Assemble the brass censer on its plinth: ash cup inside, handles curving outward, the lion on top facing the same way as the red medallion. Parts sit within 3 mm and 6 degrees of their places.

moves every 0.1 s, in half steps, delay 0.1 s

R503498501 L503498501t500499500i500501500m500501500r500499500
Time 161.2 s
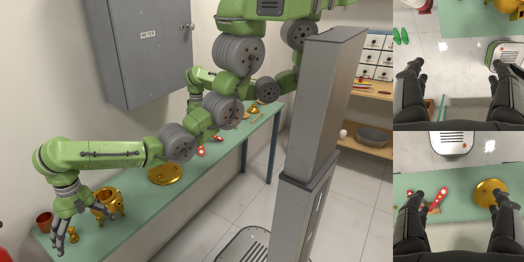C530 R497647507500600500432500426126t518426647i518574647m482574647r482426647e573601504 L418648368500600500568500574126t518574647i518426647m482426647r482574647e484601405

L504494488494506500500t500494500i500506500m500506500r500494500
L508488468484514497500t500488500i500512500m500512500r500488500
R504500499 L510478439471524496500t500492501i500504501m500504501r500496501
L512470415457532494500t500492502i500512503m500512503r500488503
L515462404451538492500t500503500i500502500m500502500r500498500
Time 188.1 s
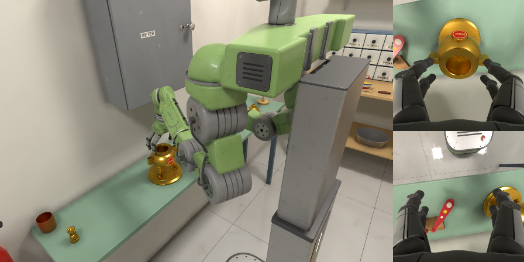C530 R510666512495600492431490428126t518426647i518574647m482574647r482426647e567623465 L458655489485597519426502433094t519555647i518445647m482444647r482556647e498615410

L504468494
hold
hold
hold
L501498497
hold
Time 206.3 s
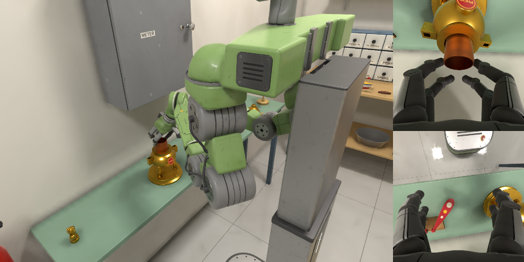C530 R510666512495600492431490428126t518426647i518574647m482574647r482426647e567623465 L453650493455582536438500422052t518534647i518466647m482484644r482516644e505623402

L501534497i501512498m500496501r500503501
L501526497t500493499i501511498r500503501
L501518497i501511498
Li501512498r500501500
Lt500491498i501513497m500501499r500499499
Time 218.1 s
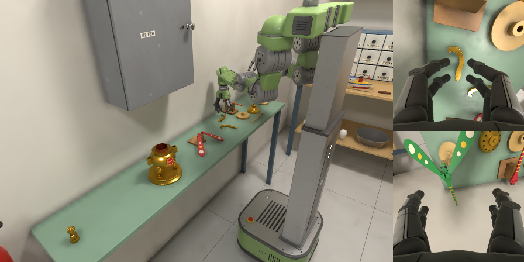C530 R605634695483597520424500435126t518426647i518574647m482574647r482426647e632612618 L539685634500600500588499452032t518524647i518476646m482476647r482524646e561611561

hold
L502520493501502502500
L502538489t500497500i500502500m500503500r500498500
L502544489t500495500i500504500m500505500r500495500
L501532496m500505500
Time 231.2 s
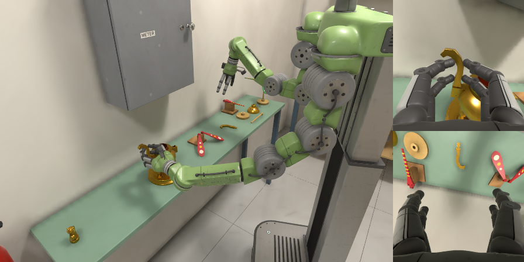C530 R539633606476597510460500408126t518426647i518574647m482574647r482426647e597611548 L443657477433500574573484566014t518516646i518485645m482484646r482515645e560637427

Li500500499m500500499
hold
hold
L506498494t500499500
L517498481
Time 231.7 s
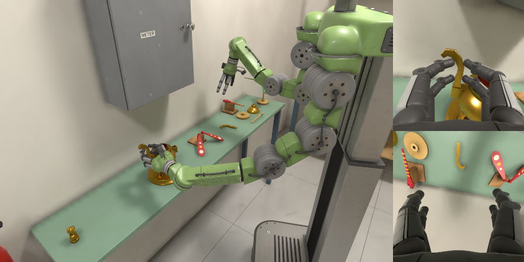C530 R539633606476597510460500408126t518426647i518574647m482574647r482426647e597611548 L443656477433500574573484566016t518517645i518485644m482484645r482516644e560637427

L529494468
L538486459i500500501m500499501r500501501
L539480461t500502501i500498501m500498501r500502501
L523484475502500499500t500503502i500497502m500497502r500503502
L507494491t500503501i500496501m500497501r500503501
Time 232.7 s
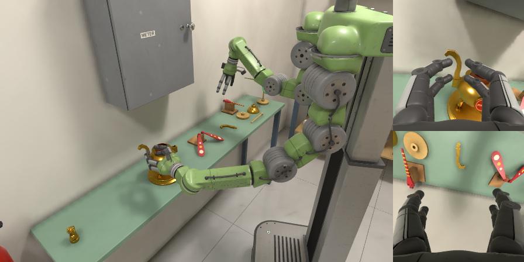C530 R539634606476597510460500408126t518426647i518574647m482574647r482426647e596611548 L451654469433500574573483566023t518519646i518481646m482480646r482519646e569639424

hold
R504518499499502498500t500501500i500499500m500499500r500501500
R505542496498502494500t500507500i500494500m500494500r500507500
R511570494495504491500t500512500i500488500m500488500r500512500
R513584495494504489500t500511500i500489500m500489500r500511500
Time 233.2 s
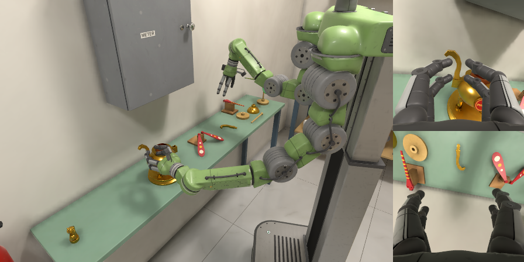C530 R539638605478597510459500409126t518429647i518571647m482571647r482429647e597613547 L451654468433500574573483566023t518520646i518481646m482480646r482519646e569639424

R515596495493506487500t500509500i500489500m500489500r500511500
R515598495493506487500t500506500i500489500m500489500r500511500
R514598493493506487500t500505500i500489500m500489500r500511500
R513596493493506487500t500505500i500489500m500489500r500511500
R513596495495506487500t500507500i500489500m500489500r500511500
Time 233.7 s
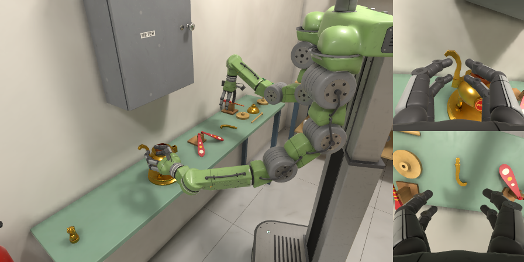C530 R543662604489599504455499411093t518444647i518553647m482553647r482447647e598623546 L451653469433500574573483566023t518520646i518481646m482480646r482519646e569639424

R513592495495504487500t500508500i500489500m500489500r500511500
R511578494496504489500t500508500i500489500m500489500r500511500
R509556495497504492500t500509500i500488500m500488500r500512500
R505528496t500509500i500488500m500488500r500512500
Rt500508500i500488500m500488500r500512500
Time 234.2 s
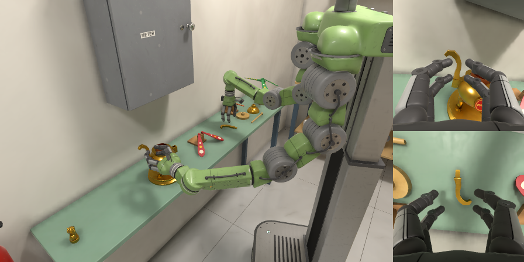C530 R545683603500600500451500413065t518455647i518536647m482536647r482464647e597629546 L451654469433500574573483566023t518520646i518481646m482480646r482519646e569639424

Rt500511500i500494500m500494500r500506500
R502498499t500512499i500495499m500495499r500505499
Rt500512500
Rt500506499i500488497m500488497r500512497
Rt500501500i500499500m500499500r500501500
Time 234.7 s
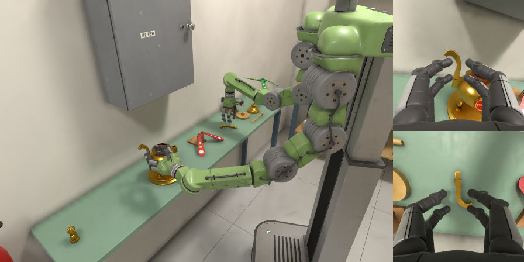C530 R546685603500600500451500413039t518471647i518525647m482525647r482475647e597630546 L451653468433500574573483566023t518520646i518481646m482480646r482519646e569639424

Rt500504499i500497499m500497499r500503499
Rt500502500i500505501m500505501r500495501
Ri500503501m500503501
hold
hold
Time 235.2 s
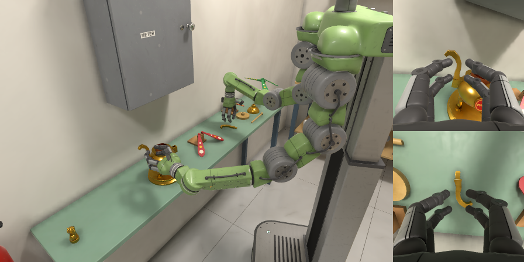C530 R546685603500600500451500413030t518477646i518523646m482523646r482477646e597630546 L451653468433500574573483566023t518520646i518481646m482480646r482519646e569639424

hold
R513516495500502500500
R521532493500504500500t500502500i500497500m500497500r500502500
R518540491500504500500t500504500i500495500m500495500r500504500
R507536495t500504500i500495500m500495500
R504534499t500504500i500496500m500496500r500504500
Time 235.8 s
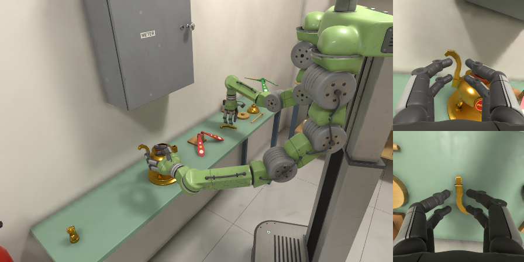C530 R548690602500600500449500414027t518478646i518521647m482521647r482478646e599632544 L451653468433500574573483566023t518520646i518481646m482480646r482519646e569639424

R502528499t500500501i500499500m500499500r500501500
R502516499t500506498i500491497m500491497r500509497
Rt500502500i500499500m500499500r500501500
Rt500504499i500495499m500495499r500504499
Rt500508497i500489496m500490496r500509497
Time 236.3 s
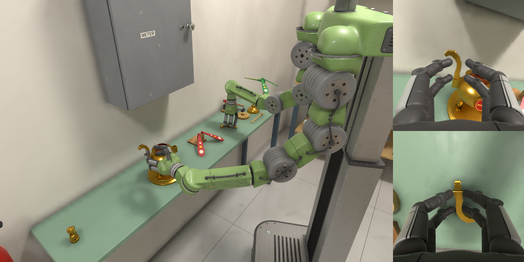C530 R548696602500600500449500414016t518483646i518516646m482514645r482485645e599634544 L451654469433500574573483566023t518520646i518481646m482480646r482519646e569639424

Rt500515493i500477489m500479490r500520491
R500496500t500522489i500468482m500471484r500528485
R500484500t500522489i500468482m500472484r500528485
R502468499
R502460499t500522489i500470483
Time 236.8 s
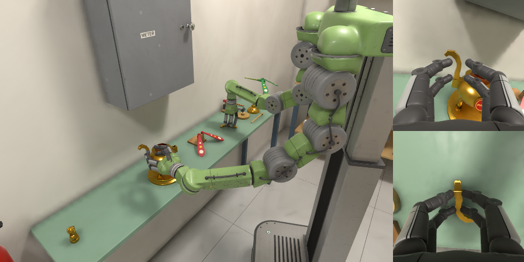C530 R548695602500600500449500414012t518485645i518513645m482510644r482488644e599634544 L451654469433500574573483566023t518520646i518481646m482480646r482519646e569639424

R502462499
R501476497t500524487i500467480m500471482r500530482e497498503
Re499502503
hold
hold
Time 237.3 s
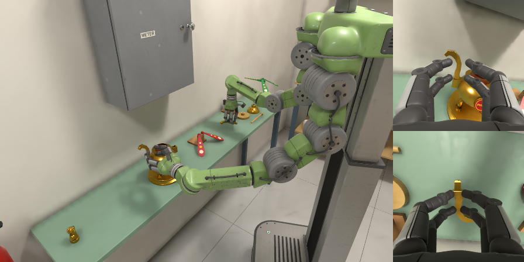C530 R548688602500600500449500414011t518486645i518513645m482510644r482488644e599632544 L451654468433500574573483566023t518520646i518481646m482480646r482519646e569639424

hold
R493490481491492503500 L518490504501512497500t500503500i500496500m500496500r500504500
R483480457481484507500 L536478511503524497500t500504500i500495500
R470468432472474510500 L554466519504538494500
R461462414463468515500 L567460527506548492500m500498500
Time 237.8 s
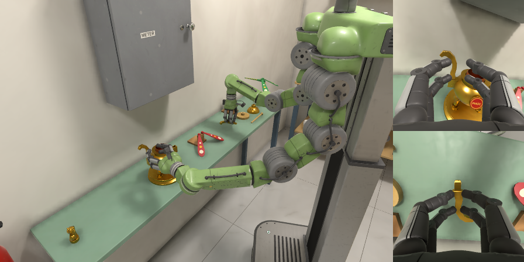C530 R546687598498600494453494412011t518486645i518513645m482510644r482488644e598631544 L454652470439500579578482560028t518522646i518478646m482478646r482522646e569638424

R454460406460464519500 L577460530505554490500r500501500
R453460404459464521500 L580468533505558490500
R455460403458464526500 L583478536503558490500
R455458403459466527500 L584486538503558490500e463478503
R455460403459466529500e485488501 L586492539503558490500e462478507
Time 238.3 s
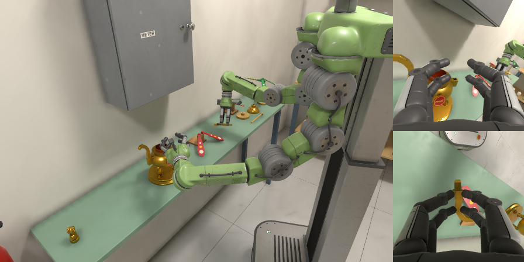C530 R535677574490591460485459410011t518486645i518513645m482510644r482488644e596623544 L474644479479500598594473520032t518524646i518476646m482476646r482524646e564635423

R453458404460468531500e488500502 L586496537500556489500e462476512
R454462402461470535500e486498496 L573500531499548492500e476488509
R454460402462472537500 L552498522500534494500
R454460402461474539500 L529500511501520496500
R454460402462478541500
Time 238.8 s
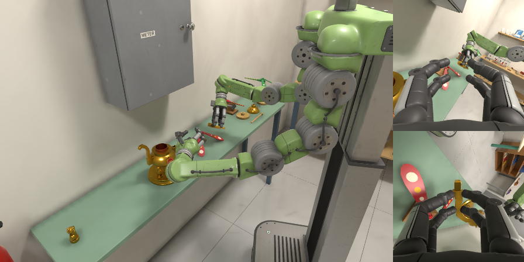C530 R523667549483569429523433429011t518486645i518513645m482510644r482488644e593621543 L493643487520500598592465481032t518524646i518476646m482476646r482524646e557631425

R454460402464480542500
R456462399465484544500 L503498501
R454462400464486547500
R454462402464488547500
R454462402464490547500
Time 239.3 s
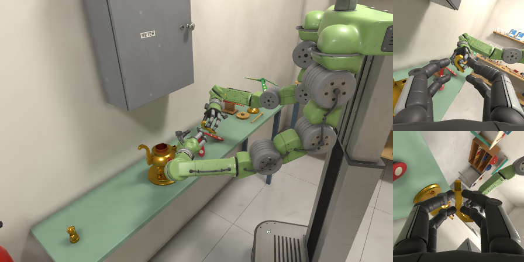C530 R511656523477536409559431458011t518486645i518513645m482510644r482488644e590626539 L495643488524500597591464478032t518524646i518476646m482476647r482524646e556631426

R455464403466494546500
R463470420472498540500
R475476441478500529500
R489486468488500515500
R496494489i500466479m500471483
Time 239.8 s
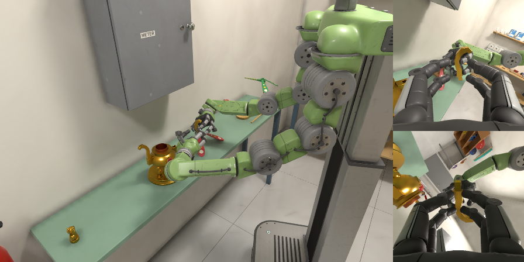C530 R500648502476503403583448479011t518486645i518513645m482510644r482488644e586630535 L495643488524499597591464478032t518524646i518476646m482476647r482524646e556631426

R501498497499502503500
hold
hold
hold
hold
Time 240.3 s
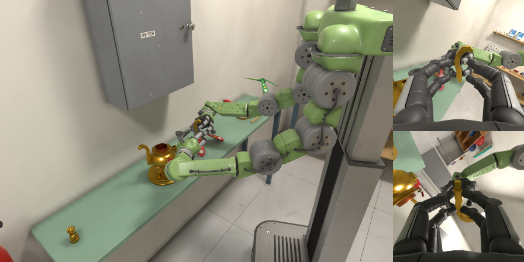C530 R500647500476500403584450479011t518486645i518513645m482510644r482488644e585631534 L495643488524500597591464478032t518524646i518476646m482476646r482524646e556631426

L505498515
L510498528503500501500t500498500i500502500m500503500r500498500
R503498501 L512500534t500496500i500504500m500505500r500496500
L510498528t500496500i500504500
L509498524t500496500i500504500m500504500r500496500
L507498521t500497499i500505499m500505499r500496499
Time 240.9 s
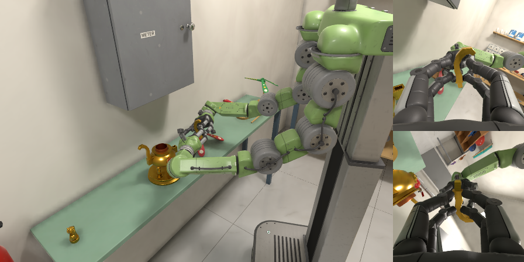C530 R499647500476500403584450479011t518486645i518513645m482510644r482488644e585631534 L496643494524498597591465477026t518520646i518479646m482480647r482521646e558632428

L505498513t500490497i500514495m500515495r500486495
Lt500499500i500502500m500502500r500499500
L502498499500498500500t500495499i500507498m500507498r500492498
Lt500499500i500502500m500503500r500497500
Lt500488496i500517493m500518493r500482493
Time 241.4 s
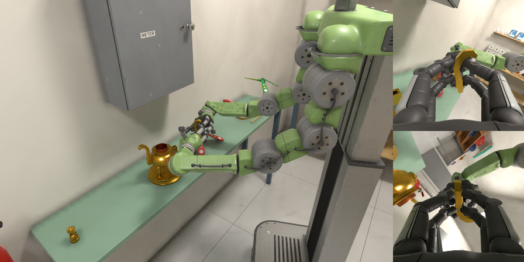C530 R499647500476500403584450479011t518486645i518513645m482510644r482488644e585631534 L497643497523499597591465478014t518515645i518485645m482487645r482516645e558632429

Lt500480490i500530484m500530483r500469484
Lt500477487i500534479m500534478r500465479
Ri499466479m499472484r499530482 Li500533480m500533479
Lt501479488
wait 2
Rt500512494i500481491m500485493r500516492
Rt500499500i500499500m500499500r500501500
R505498509i500501500m500501500r500499500 L502500495
R509498526t500499500i500501500 L500500489
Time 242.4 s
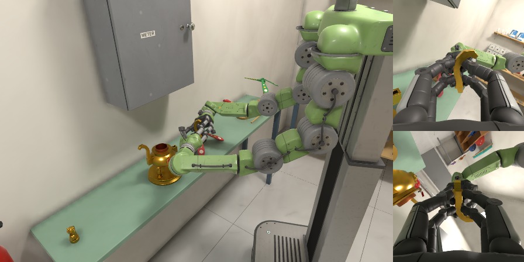C530 R499647500476500403584450479013t518484645i518514645m482511645r482487644e585631534 L497643497523499597591465478008t518511644i518487645m482489645r482514645e559632429

R513498542 L498498484
R513498548i500503501m500504501r500497501 L498496482
R511500536t500499501i500504501m500506502r500496502 L499498485
R507500519t500498501m500506502r500495502
hold
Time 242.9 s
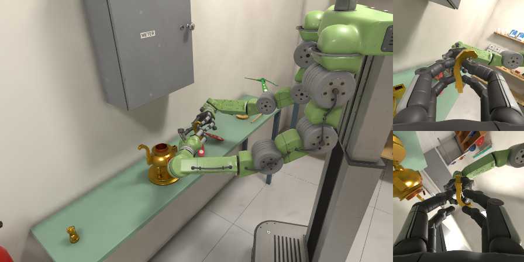C530 R502647510476500403584450479018t518483646i518517646m482516646r482484645e585630537 L496643493523499597591465478008t518511644i518487645m482489645r482514645e558632428

hold
Rm500501500
R507498513m500501500 L498498501501496502500
R512498540i500501500 L491500503501488508500
R518498564 L484502508501476515500
R519498572 L476502511501466521500
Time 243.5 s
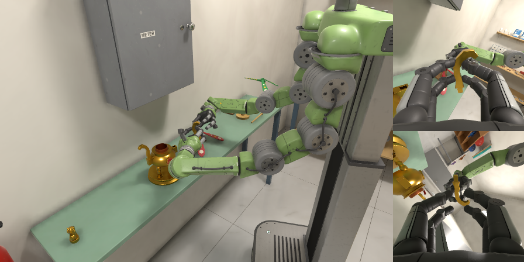C530 R503647515476500403584450479021t518482646i518518646m482519646r482482646e585630539 L494643493518499598593468483008t518511644i518487645m482489645r482514645e559632427

R516498556 L471504513500460523500
R509498526 L469504513501456525500
R504500505 L469504513499456526500
L468504511496456525500
L466502512494456524500
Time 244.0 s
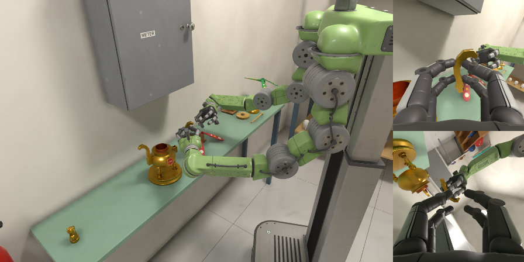C530 R505647525476500403584450479021t518482646i518519646m482519646r482482646e583628544 L486645497486500599598486514008t518511644i518487645m482489645r482514645e572637427

L467504516492456524500
L467504516492456524500
L467504516489456523500
L467506516488456521500
L471510514486458520500
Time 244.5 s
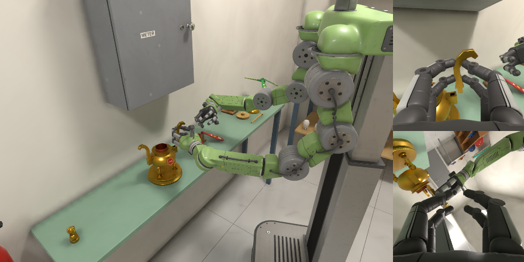C530 R505647525476500403584450479021t518482646i518519646m482519646r482482646e583628544 L475646501447500585585511552008t518511644i518487644m482489645r482514645e582640428

L478514510488468515500
L489514504494484508500
L498512501
hold
hold
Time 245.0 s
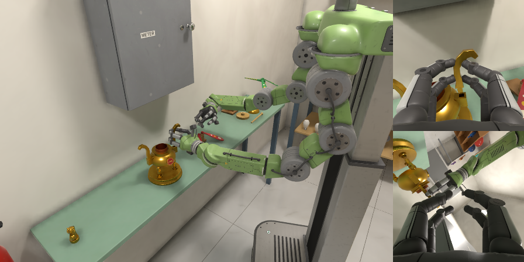C530 R505647525476500403584450479021t518482646i518519646m482519646r482482646e583628544 L470650502433500574573521566008t518511644i518487644m482489645r482514645e585642429

Lt501480489
L502498499
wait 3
L502502495502500499500
L504506494503500497500
L504510494
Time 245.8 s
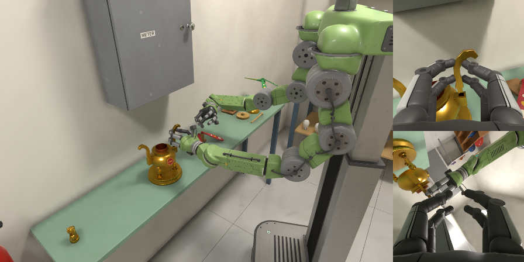C530 R505647525476500403584450479021t518482646i518519646m482519646r482482646e583628544 L471651502433500574573520566008t518511644i518487644m482489645r482514645e585642429

L503510497
L501506497
hold
hold
hold
L501510497
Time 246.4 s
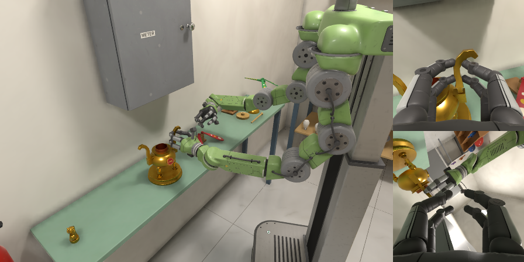C530 R505647525476500403584450479021t518482646i518519646m482519646r482482646e583628544 L471653502433500574573519566008t518511644i518487644m482489645r482514645e585643429

L501520497
L501520497
L501512497
hold
hold
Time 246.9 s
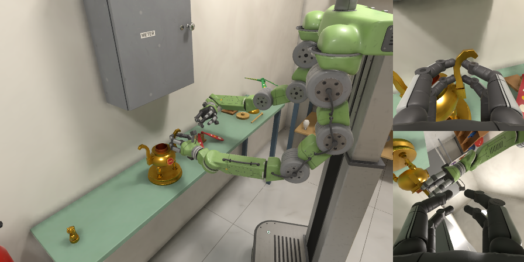C530 R505647525476500403584450479021t518482646i518519646m482519646r482482646e583628544 L471657501433500574573519566008t518511644i518487644m482489645r482514645e585644429

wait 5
Lt500490495i500518492m500518491r500481491
Lt500501500i500501500m500501500r500499500
Li500499500m500499500r500501500
Lt500501500i500498500m500499500r500501500
Lt500501500i500498500m500498500r500501500
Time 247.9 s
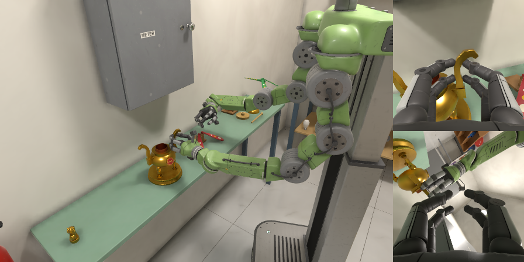C530 R505647525476500403584450479021t518482646i518519646m482519646r482482646e583628544 L471657501433500574573519566011t518514645i518487645m482488645r482516645e585644429

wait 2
Lr500500499
Lt501500499
hold
L507498491
L519498476
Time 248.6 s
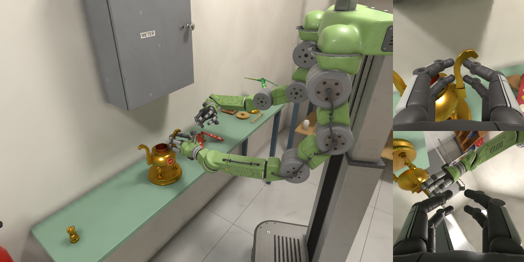C530 R505647525476500403584450479021t518482646i518519646m482519646r482482646e583628544 L471657501433500574573519566015t518515644i518484645m482486645r482518645e585644429

L532492463
L541482456
L534480465t500502501i500498500m500497500r500500501
L519488483t500503502i500497501m500496501r500501502
Lt500504502i500497501m500496501r500502501
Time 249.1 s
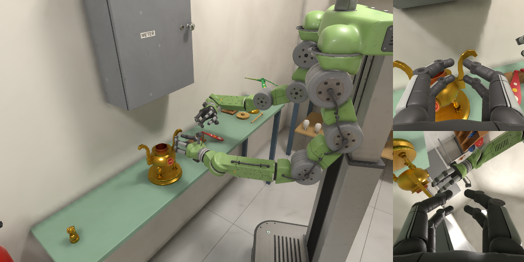C530 R505647525476500403584450479021t518482646i518519646m482519646r482482646e583628544 L478654493433500574573519566016t519515644i518484645m482485645r482518645e593644426

Lm500497501r500502501
Li500498501
hold
Lm500499500
hold
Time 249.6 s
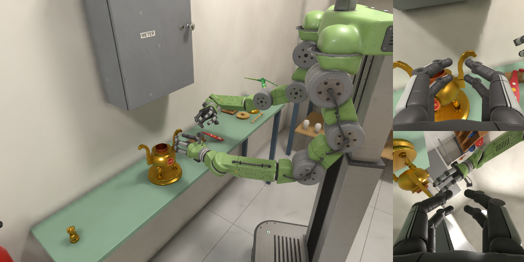C530 R505647525476500403584450479021t518482646i518519646m482519646r482482646e583628544 L478654493433500574573519566023t519519646i518480647m482481646r482520647e594644426

Lt500501500
L502500499
hold
hold
R490498491510506503500t500496500i500503500m500503500r500496500 L492486484503504501500
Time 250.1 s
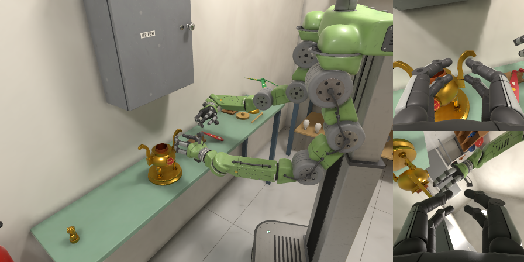C530 R505647525476500403584450479021t518482646i518519646m482519646r482482646e583628544 L478654493433500574573519566024t519520646i518480647m482480646r482520647e594644426

R479498482523514505500 L482472466504510501500
R463498473536522506500m500503500 L466456446508518499500
R451500469546528509500 L458448430508522499500
R443502465552530509500 L451440422508524499500
R442502463556530510500 L451442422508524499500
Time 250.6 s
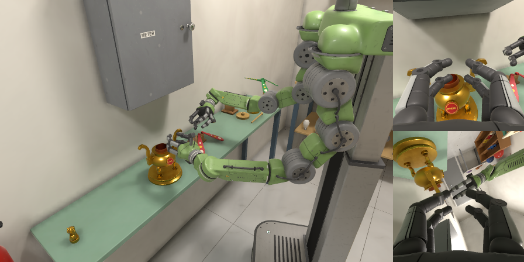C530 R496648520460523411581464454028t518478646i518522646m482522647r482478646e588630539 L471645482443496582581516557024t519520646i518480647m482480646r482520647e586643426

R444500463556530508500 L448448425510518499500
R445500464556528508500 L447460428509508497500
R456498471546522505500 L450496437506488494500
R469498479535516502500 L456538448502472493500
R485498488518510502500 L471574459495470498500
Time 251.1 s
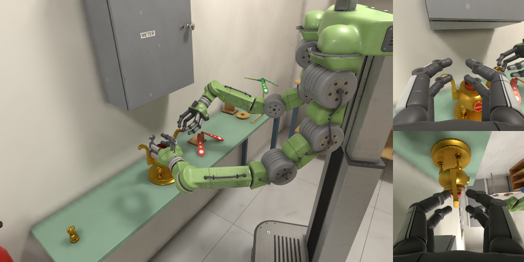C530 R482650512441555440569495428028t518478646i518522646m482522647r482478646e592631529 L457637463447492584584509554024t519520646i518480647m482480646r482520647e567638422

R497498497507504502500 L484590467488478502500
R500500500 L494598470484486503500
L496596472484488503500
L498580475488492502500
L498558484492494503500
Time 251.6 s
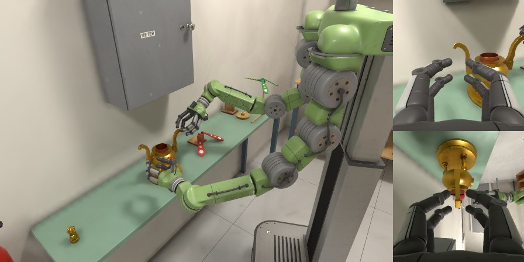C530 R480650511439558445567500426028t518478646i518522646m482522647r482478646e591631528 L453660455434498575574517565024t519520646i518480647m482480646r482520647e568642421

L501528491494496502500
R504498501 L503510497
hold
hold
hold
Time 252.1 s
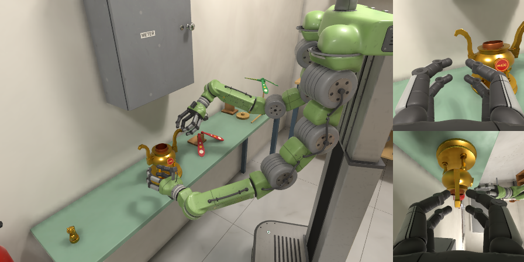C530 R480650511439558445567500426028t518478646i518522646m482522647r482478646e592631528 L453666453433500574573519566024t519520646i518480647m482480646r482520647e567643420

hold
L501498502
R503500501
hold
L503498501
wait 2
R489508493500502500500
R478520487t500502500i500498500m500497500r500502500
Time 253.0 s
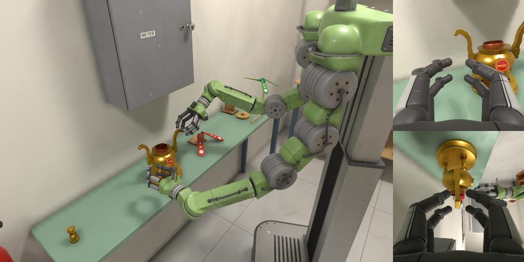C530 R480650511439558445567500426028t518478646i518522646m482522647r482478646e592631528 L453666453433500574573519566024t519520646i518480647m482480646r482520647e567642420

R477520483t500501500m500497499
R484518485500502500500t500505499i500492498m500492498r500507498
R487512488t501500500i500501500m500500501r500499500
R490512489t500503499i500495499m500495499r500505499
R494506494t500500501i500502501m500502501r500499501
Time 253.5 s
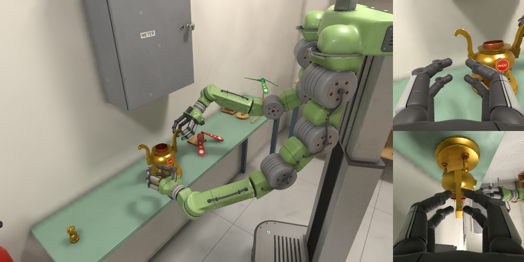C530 R475655508439558446566500425020t518481646i518517645m482517646r482482645e588632527 L452666453433500574573519566024t519520646i518480647m482480646r482520647e567642420

Rt500502500i500497500m500496499r500503500
R502498499t500506498i500491497m500491496r500509497
Rt500501501i500499501m500499501r500500501
Rt500502502i500498502m500499502r500501502
Rt500502501i500500502m500505502r500496502
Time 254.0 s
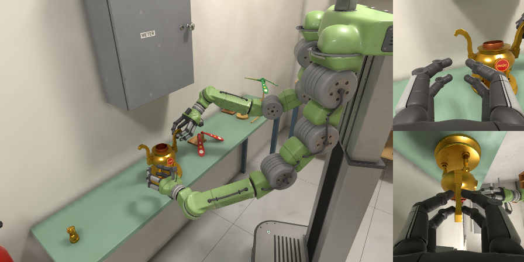C530 R474656507439558446566500425011t518485645i518512644m482513645r482486645e588632527 L453666453433500574573519566024t519520646i518480647m482480646r482520647e567642420

Rt500505500i500496500
Rt500506500i500495500m500503500
Rt500505500i500495500
Rt500505500i500495500r500499500
Rt500505500i500495500
